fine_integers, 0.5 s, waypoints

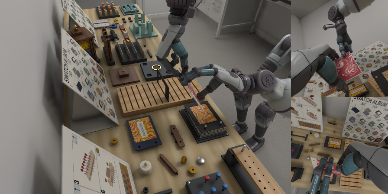R 863 114 223, -40 39 -83, 76 -36 -54, 0, tips 22 50 153, 25 67 154, 9 56 79. L 852 164 178, 84 -25 -49, -48 8 -87, 103, tips 21 5 154, 30 -117 155, 6 -118 154. Base. Camera 1244 590 650, -33 -66 -67, -89 45 -1
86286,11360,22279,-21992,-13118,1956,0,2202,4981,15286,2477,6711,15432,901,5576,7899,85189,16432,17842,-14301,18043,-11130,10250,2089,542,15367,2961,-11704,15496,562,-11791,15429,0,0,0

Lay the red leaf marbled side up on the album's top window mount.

86249,11404,22278,-21987,-13121,1957,59,2487,6621,14667,2753,5052,14778,902,5491,7956,85263,16417,17946,-14304,18037,-11135,8360,2212,-1502,15550,2976,-10343,15589,563,-11123,15428,-5,13,0
